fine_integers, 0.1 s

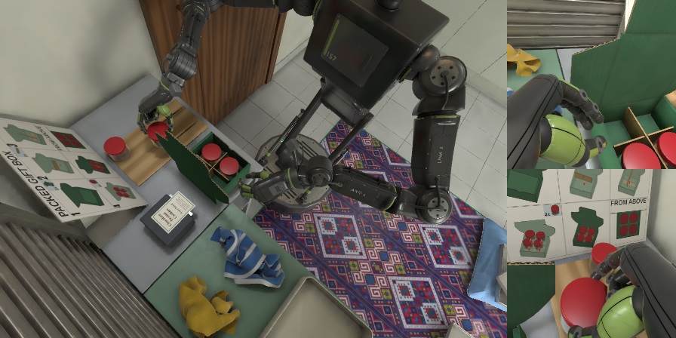R 599 -306 152, 26 34 -90, 81 -59 2, 41, tips 15 8 124, 14 83 125, 6 45 63, -10 43 56, -22 42 51. L 509 8 159, 6 -70 -71, -100 -8 -1, 13, tips 15 -33 125, 24 -61 126, 6 -61 126, -10 -41 66, -22 -39 60. Base. Camera 732 170 872, -34 -22 -91, -71 69 10
59922,-30625,15219,-25795,-13248,-5907,4096,1524,826,12415,1446,8317,12506,631,4526,6280,-1047,4315,5580,-2213,4207,5096,50895,843,15946,18432,-17018,7652,1297,1502,-3321,12465,2358,-6101,12566,604,-6134,12558,-979,-4051,6580,-2172,-3924,5966,0,0,0

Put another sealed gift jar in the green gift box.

55897,-27955,15145,-25809,-13116,-5812,2574,1638,2658,12238,1619,6419,12310,633,4495,6270,-1020,4259,5589,-2160,4163,5104,50937,881,15932,18440,-17011,7653,1350,1498,-3324,12467,2362,-6058,12573,607,-6191,12567,-982,-4040,6526,-2155,-3925,5972,4,0,1
